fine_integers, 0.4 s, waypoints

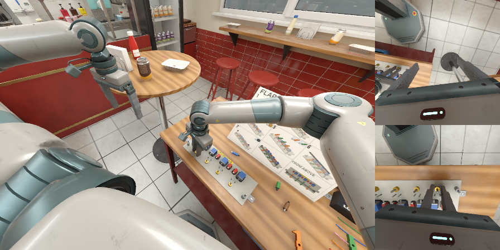R 426 153 20, 0 0 -100, 48 88 0, 23. L 348 450 230, 0 0 -100, 0 100 0, 128. Base. Camera 124 41 575, 59 32 -75, 48 -88 0
42551,15323,2019,-7804,-30405,-10,2284,34807,44972,23016,15,-31401,25,12800,0,0,0

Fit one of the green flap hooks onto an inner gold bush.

42551,14341,4629,-7668,-30428,16,2888,34806,44953,23025,15,-31407,34,12800,-17,18,2
